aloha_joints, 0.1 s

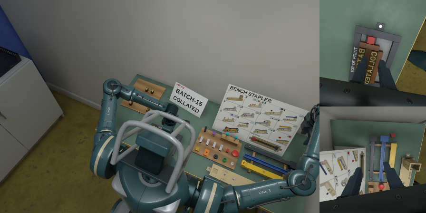R joints 118 59 -101 56 -93 107 -109, 497 -546 302, 3 -13 -99, -97 -23 0, 46. L joints 102 27 -106 115 95 -76 -7, 374 61 106, 1 -1 -100, -100 4 -1, 25. Torso joints 354. Base. Camera -215 -130 1203, 54 23 -81, 40 -91 1
[1.783, 0.472, -1.849, 2.001, 1.666, -1.318, -0.118, 0.23, 2.058, 1.024, -1.757, 0.982, -1.626, 1.863, -1.899, 0.42, 0.354, 0.000, 0.000, 0.000]

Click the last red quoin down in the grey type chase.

[1.888, 0.691, -1.839, 2.163, 1.739, -1.379, -0.190, 0.23, 1.993, 1.150, -1.764, 1.037, -1.584, 1.835, -1.416, 0.29, 0.354, 0.000, 0.000, 0.000]
